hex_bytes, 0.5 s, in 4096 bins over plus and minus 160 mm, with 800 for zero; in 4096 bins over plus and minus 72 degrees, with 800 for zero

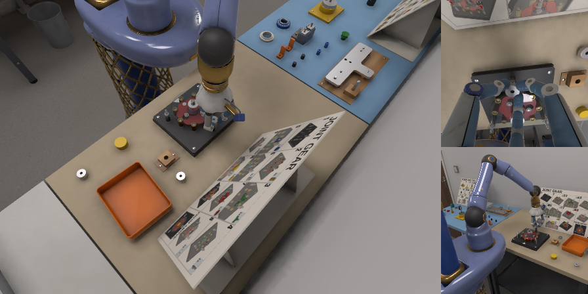R -2 594 402, -1 100 -1, -98 -1 -18, 16, tips 0 -17 144, 11 6 142, -11 15 144. Base. Camera 1517, 3 88 47, 100 -3 0

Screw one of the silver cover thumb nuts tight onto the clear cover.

8058047FE8037FA8FBDF580080D7F381281A81E7EC7D17E7800800800
